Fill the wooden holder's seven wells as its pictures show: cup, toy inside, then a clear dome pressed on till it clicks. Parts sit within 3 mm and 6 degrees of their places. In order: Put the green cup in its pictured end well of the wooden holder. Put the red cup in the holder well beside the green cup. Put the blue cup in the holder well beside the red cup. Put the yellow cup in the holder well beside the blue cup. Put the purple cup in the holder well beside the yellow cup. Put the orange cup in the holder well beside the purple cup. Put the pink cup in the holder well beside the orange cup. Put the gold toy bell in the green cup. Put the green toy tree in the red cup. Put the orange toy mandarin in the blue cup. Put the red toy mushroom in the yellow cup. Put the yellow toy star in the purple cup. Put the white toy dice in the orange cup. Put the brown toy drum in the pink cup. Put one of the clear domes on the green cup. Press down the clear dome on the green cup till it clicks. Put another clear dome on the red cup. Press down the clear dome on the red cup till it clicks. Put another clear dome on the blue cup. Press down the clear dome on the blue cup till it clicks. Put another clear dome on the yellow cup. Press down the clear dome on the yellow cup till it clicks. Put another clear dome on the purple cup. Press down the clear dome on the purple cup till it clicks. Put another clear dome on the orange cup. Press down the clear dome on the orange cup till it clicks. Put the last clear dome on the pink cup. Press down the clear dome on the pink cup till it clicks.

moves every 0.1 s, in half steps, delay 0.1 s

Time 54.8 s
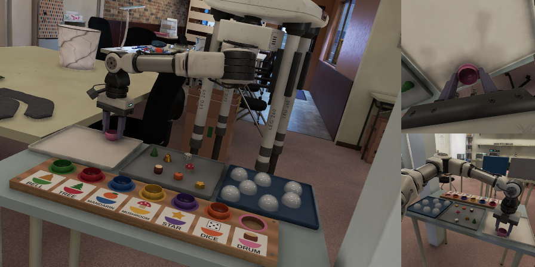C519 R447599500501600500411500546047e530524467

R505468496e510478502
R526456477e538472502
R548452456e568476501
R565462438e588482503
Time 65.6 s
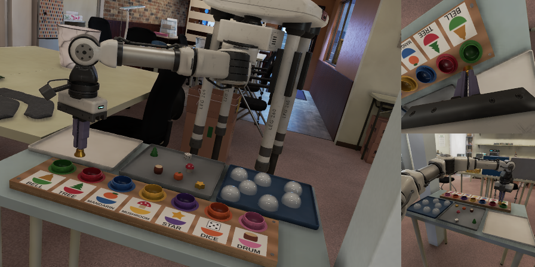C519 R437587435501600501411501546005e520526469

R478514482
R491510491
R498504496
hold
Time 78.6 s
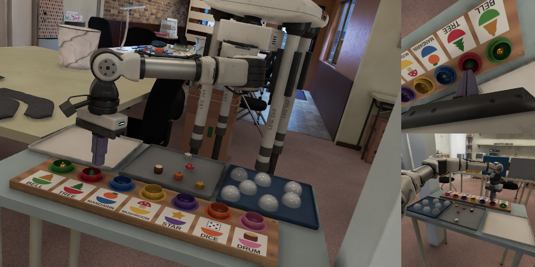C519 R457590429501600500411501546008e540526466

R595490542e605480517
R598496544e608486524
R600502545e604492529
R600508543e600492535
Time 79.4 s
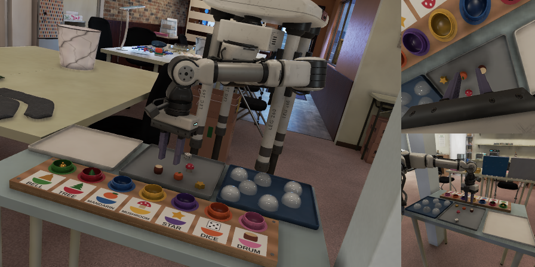C519 R497590446500600500411500546034e582522477

R519522508
R506514502
hold
hold
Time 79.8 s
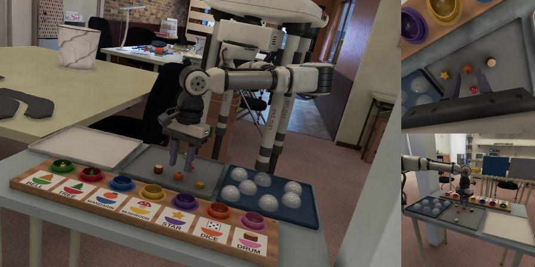C519 R503594449500600500411500546034e588524480

hold
hold
R500510500500500500497
R500520500500500500496
R500524500e497504498
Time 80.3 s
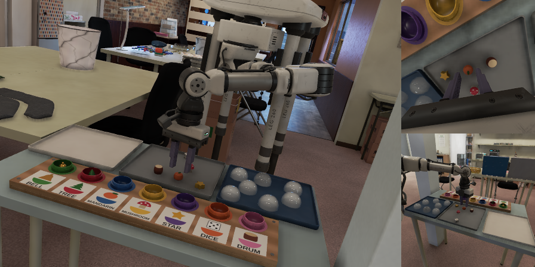C519 R503596449501600500411500546034e588525480

R500522500
R500516500
R500510500
hold
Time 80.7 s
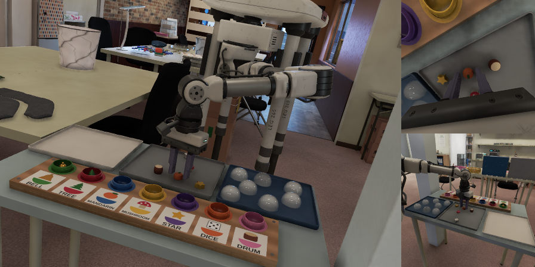C519 R503600449500600500411500546031e587526480

hold
R500500500500500500497
hold
R500500500500500500497
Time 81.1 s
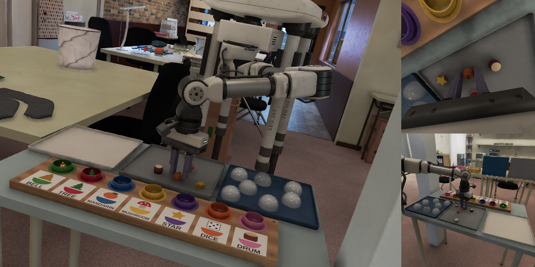C519 R503600449500600500411500546027e587526479

hold
R500500500500500500497
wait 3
R500484500
R495468497
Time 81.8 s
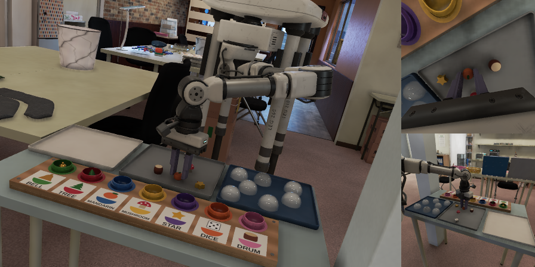C519 R503599449500600500411500546025e587526480

R477454481
R453448462
R434460444e431486466
R421478435e414494462
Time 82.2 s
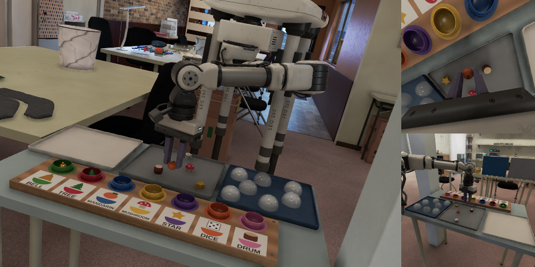C519 R496590443500600500411500546025e582523477

R416494432e409508463
R419502431e405512468
R429506438e412514475
R441510449e428516484
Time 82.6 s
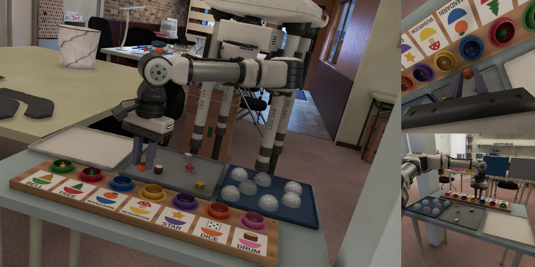C519 R479589428501600501411500546025e562524469

R460514467e451514490
R478514482e472510495
R491510491
hold
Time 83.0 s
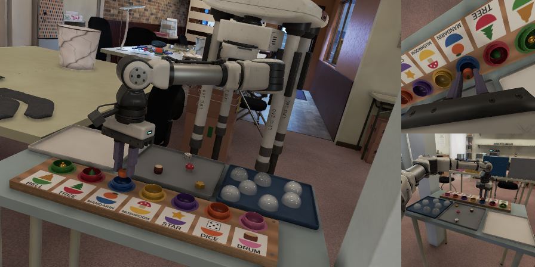C519 R471591422501600501411501546025e550527467

hold
hold
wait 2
R500506500
R500512500
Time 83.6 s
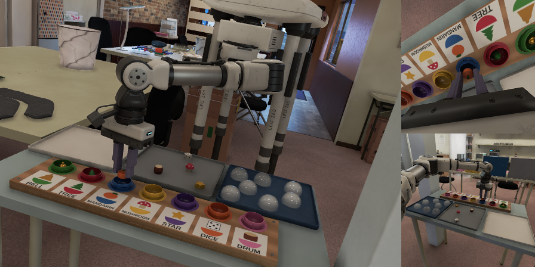C519 R471592422501600500411501546025e550527467

R500516500
R500514500
R500510500
R500506500
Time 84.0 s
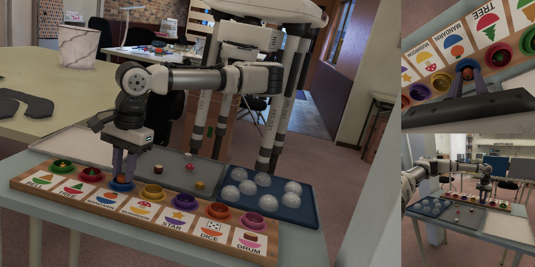C519 R471595422501600500411501546025e550529466

hold
hold
hold
R500500500500500500509
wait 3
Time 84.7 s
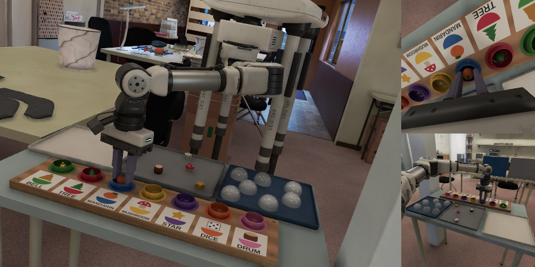C519 R471595422501600500411501546025e550529466

hold
hold
hold
hold
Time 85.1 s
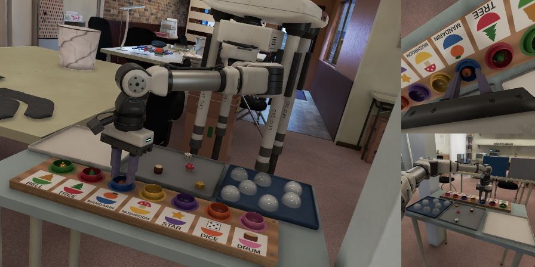C519 R471595422501600500411501546034e550529466

hold
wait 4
R500500500500500500466
hold
hold
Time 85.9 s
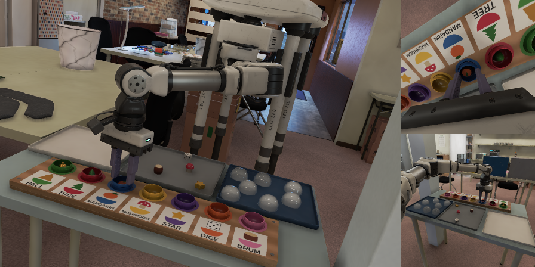C519 R471595422501600500411501546034e550529466

hold
hold
hold
R500502500
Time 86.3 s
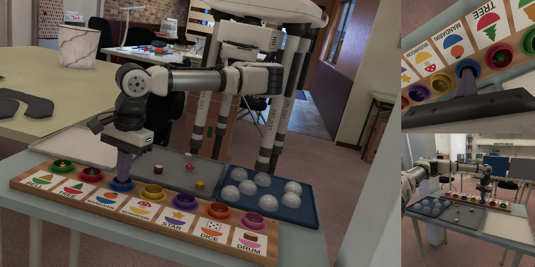C519 R471595422501600500411501546000e550529466

R504506498
R504508498
R502506497
R498504499
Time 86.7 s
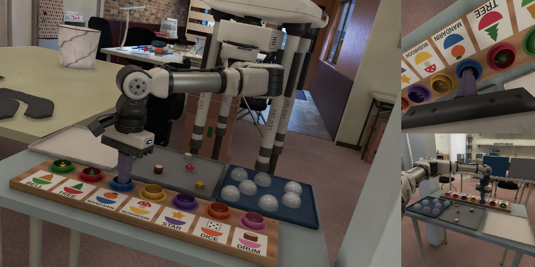C519 R471597422501600500411501546000e550530466

R497502500
R496502502
R495502504
hold
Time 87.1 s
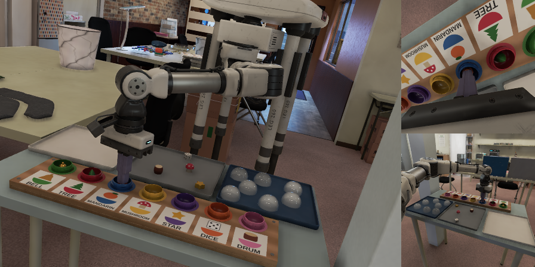C519 R471597422501600500411501546000e550530466

hold
R498500499
R498498499
hold
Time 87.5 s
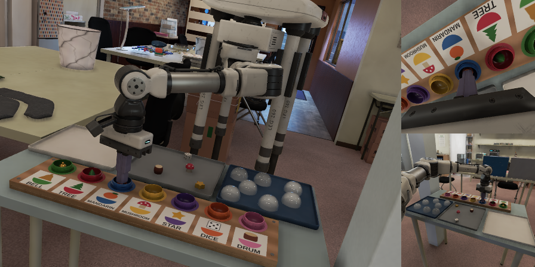C519 R470597422501600500411501546000e550530466

hold
hold
R502484504
R509470511500500500532
R532464535e546470510
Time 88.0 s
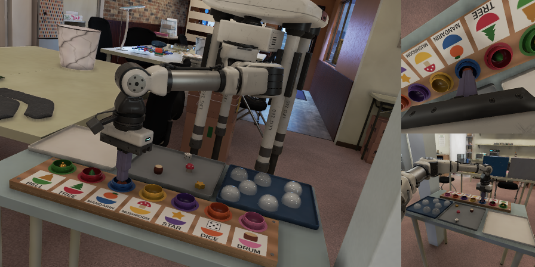C519 R471594423501600500411501546000e550529466

R555468558e575466518
R570476571e592472525
R574486579e598482531
R576494583e596484538
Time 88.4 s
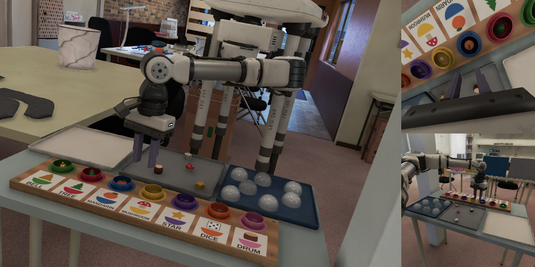C519 R483588435501600499411501546032e564523470

R578500584e592488542
R576506583e587490546
R576510580e582492550
R567516571e570498546
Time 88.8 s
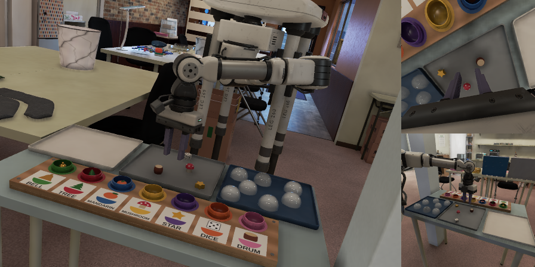C519 R500588453500600499411501546032e584520479

R555520558e557504540
R534522538e536508525
R516520519e515506510
R505512506
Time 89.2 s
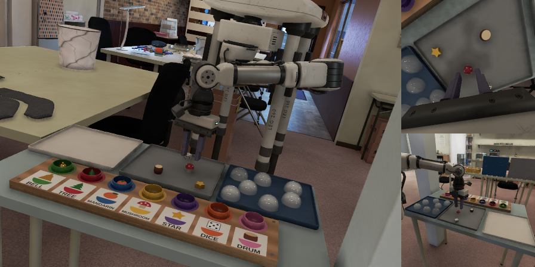C519 R510592463500600500411500546032e596521487

R502506501
hold
hold
hold
R500510500500500500497
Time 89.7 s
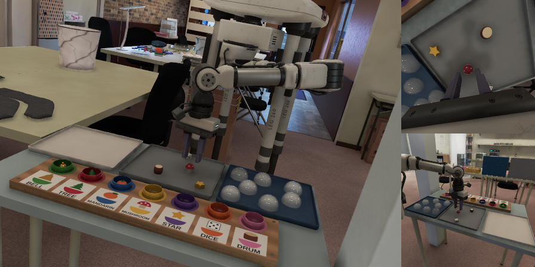C519 R510593464500600500411500546032e597521487

R500518500500500500496
R500522500
R500522500
R500516500
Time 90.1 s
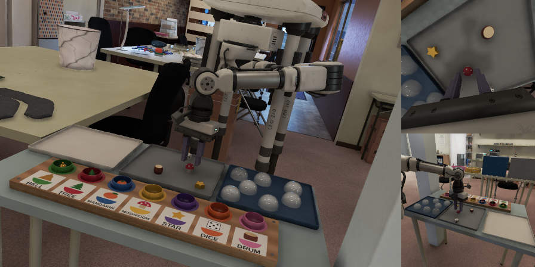C519 R510596463500600500411500546032e597523487

R500508500
hold
R500502500
R500500500500500500497
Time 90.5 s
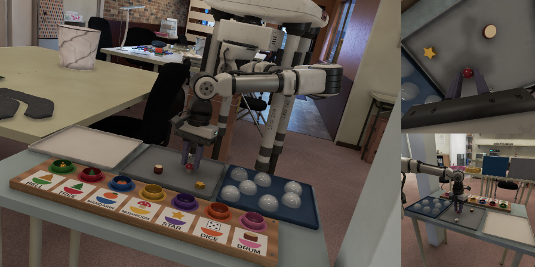C519 R510599464500600500411500546028e597524486

R500500500
R500500500500500500497
hold
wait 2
R500486500
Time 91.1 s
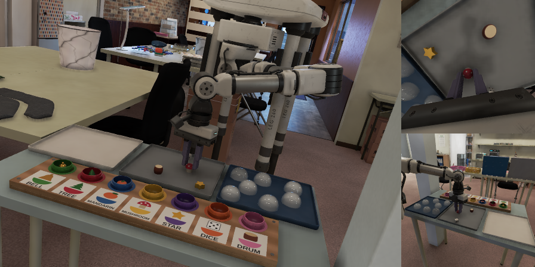C519 R510599464500600500411500546023e597524486

R498470496
R489456473
R478450448e473478483
R468460427e456484472
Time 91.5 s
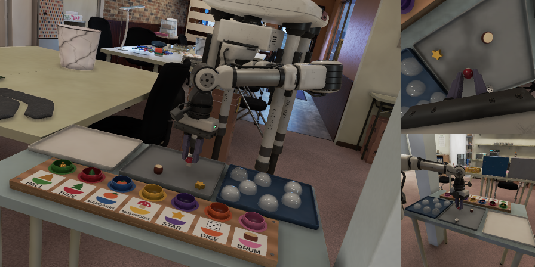C519 R508592460500600500411500546023e596522486

R463476413e449498465
R459490408e440506460
R459496405e437512461
R459500405e433512463
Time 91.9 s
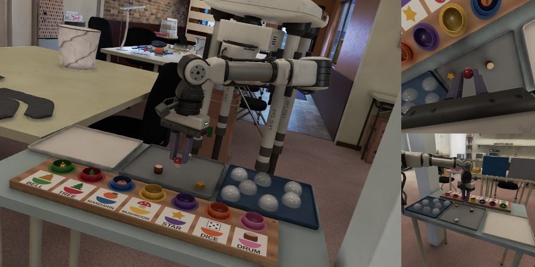C519 R500587441501600501411500546023e585521479

R460504407e431512466
R465508417e435514471
R472512432e449518479
R482514453e463512486
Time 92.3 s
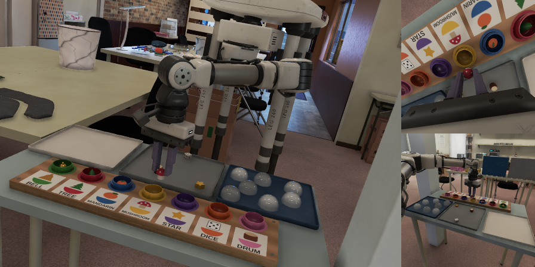C519 R492588422501600501411500546023e570524471

R491512474
R495508489
hold
hold
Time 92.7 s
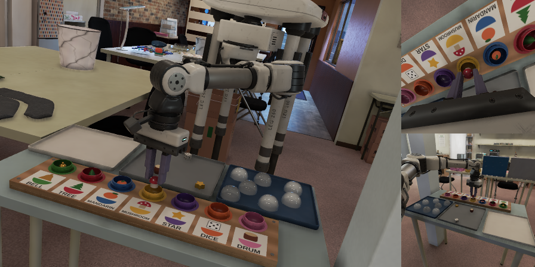C519 R490590417501600500411501546023e564526469

hold
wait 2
R500510500
R500518500
R500522500
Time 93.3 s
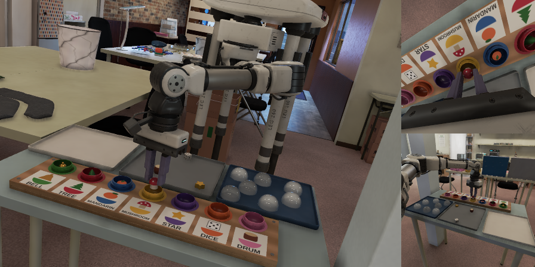C519 R490591417501600500411500546023e564526469

R500520500
R500514500
R500508500
hold
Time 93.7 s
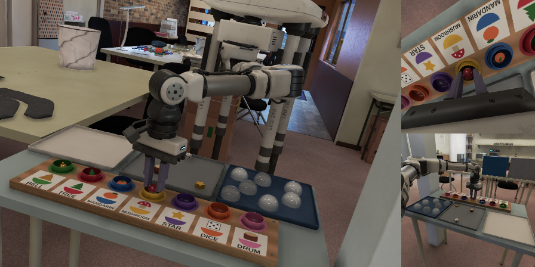C519 R490595417501600500411501546023e564529469

hold
hold
R500500500500500500509
hold
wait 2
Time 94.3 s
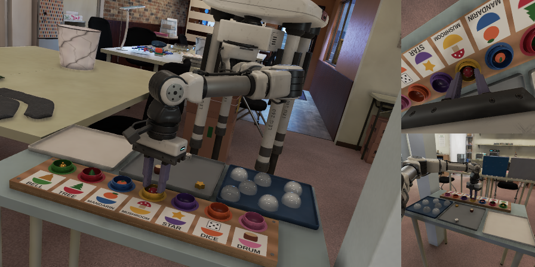C519 R490595417501600500411501546032e564529469

hold
hold
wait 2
R503488502500498500500
R510476510500494500500
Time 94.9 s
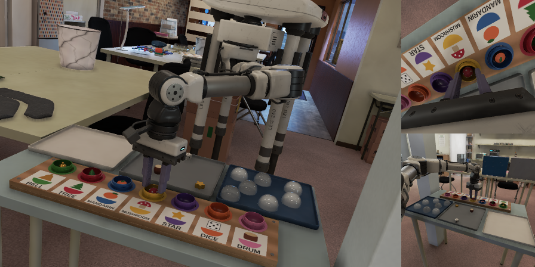C519 R490595417501600500411501546032e564529469

R531470526500492500500
R552472544500492500500e567476527
R566482556500492500500e580474536
R570494561502492501500e581480542
